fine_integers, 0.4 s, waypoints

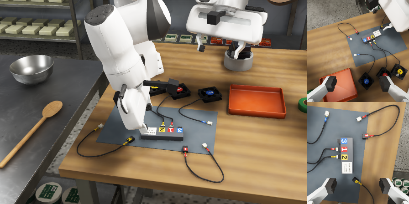R 452 -280 92, 0 30 -95, 100 0 0, 80. L 296 -100 200, 48 -22 -85, -42 -91 0, 80. Camera 1151 -169 614, -82 -10 -56, -10 99 -4
45191,-28016,9229,-20591,-20525,-3164,8000,29587,-9974,20034,28423,-6334,8176,7989

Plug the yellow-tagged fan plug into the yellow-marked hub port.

47742,-28480,12738,-20543,-20489,-3236,8000,29538,-9978,20074,28355,-6298,8160,7989
